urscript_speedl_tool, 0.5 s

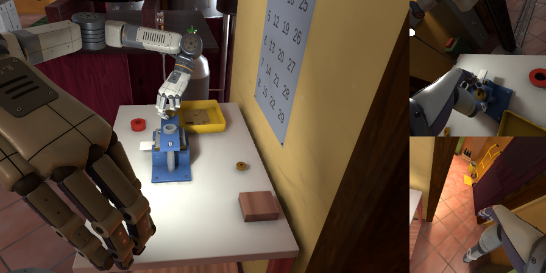R -101 200 178, 0 100 0, 92 0 -38, 96, tips 15 -12 123, 21 106 124, 4 106 125, -13 107 122, -28 104 102. L -103 471 840, 0 100 0, 54 0 84, 39, tips 16 -19 125, 24 -74 126, 6 -73 125, -10 -42 58, -21 -40 54. Base. Camera 598, 2 56 83, 100 -3 0

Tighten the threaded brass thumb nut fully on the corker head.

speedl(in_tool([0.000, 0.000, 0.000, 0.00, 0.00, 0.00]), a=5) # right
rq_move(0) # right
set_thumb([0.000, 0.000, 0.000]) # right
set_index([0.000, 0.000, 0.000]) # right
set_middle([0.000, 0.000, 0.000]) # right
set_ring([0.000, 0.000, 0.000]) # right
set_little([0.000, 0.000, 0.000]) # right
speedl(in_tool([-0.002, 0.000, -0.001, 0.01, 0.00, -2.07]), a=5) # left
rq_move(156) # left
set_thumb([0.000, 0.000, 0.000]) # left
set_index([0.000, 0.004, 0.000]) # left
set_middle([0.000, 0.000, 0.000]) # left
set_ring([0.000, 0.002, 0.007]) # left
set_little([0.002, 0.000, 0.004]) # left
set_base([0.000, 0.000, 0.000])
